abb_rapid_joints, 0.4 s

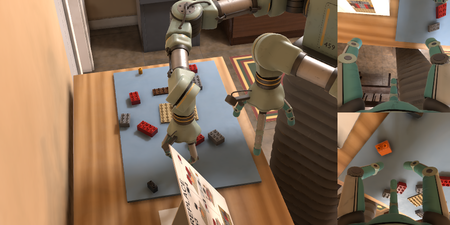R joints 90 30 -102 80 -116 93 -52, 576 -192 69, 0 0 -100, -28 -96 0, 51, tips 0 -34 147, 29 17 146, -29 17 146. L joints 100 12 -84 91 -121 120 -51, 482 -2 245, 0 0 -100, 0 -100 0, 142, tips 0 82 147, 71 -41 147, -71 -41 147. Torso joints 392. Base. Camera 1209 457 1066, -49 -55 -67, -72 69 -4
T_ROB_R: MoveAbsJ [89.5,30.4,-102.3,79.6,-115.9,92.6,-52.3], vmax, fine, tool0;
T_ROB_R: g_MoveTo 51.1;
T_ROB_R: Set_thumb [0.0,-33.7,146.6];
T_ROB_R: Set_index [29.0,16.6,146.4];
T_ROB_R: Set_middle [-29.1,16.6,146.4];
T_ROB_L: MoveAbsJ [100.0,12.2,-84.5,90.6,-121.3,120.3,-51.4], vmax, fine, tool0;
T_ROB_L: g_MoveTo 142.1;
T_ROB_L: Set_thumb [0.0,82.0,146.6];
T_ROB_L: Set_index [71.1,-41.0,146.5];
T_ROB_L: Set_middle [-71.1,-41.0,146.5];
Set_torso [392.3];
Set_base [0.0,0.0,0.0];

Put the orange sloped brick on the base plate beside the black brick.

T_ROB_R: MoveAbsJ [89.2,23.5,-104.0,70.2,-112.7,90.5,-74.8], vmax, fine, tool0;
T_ROB_R: g_MoveTo 51.3;
T_ROB_R: Set_thumb [0.0,-33.9,146.3];
T_ROB_R: Set_index [29.4,17.3,146.3];
T_ROB_R: Set_middle [-29.2,16.7,146.3];
T_ROB_L: MoveAbsJ [100.0,12.2,-84.5,90.7,-121.3,120.4,-51.4], vmax, fine, tool0;
Set_base [-0.1,0.0,0.0];
